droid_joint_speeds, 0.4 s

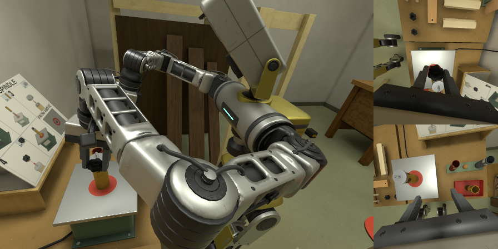R joints 103 41 -83 110 -91 92 62, 452 -132 350, 29 5 -96, 13 -99 -1, 72. L joints 103 25 -86 88 -87 97 142, 493 89 350, 15 2 -99, 97 -19 14, 36. Torso joints 425. Base. Camera 375 458 695, -23 -82 -52, -97 21 10

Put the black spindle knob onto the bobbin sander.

[0.13, 0.68, 0.02, 0.44, 0.14, 0.15, 0.11, 0.34, 0.00, -0.69, 0.00, -0.91, 0.17, 0.11, 0.47, 0.77, 0.000, 0.000, 0.000, 0.000]
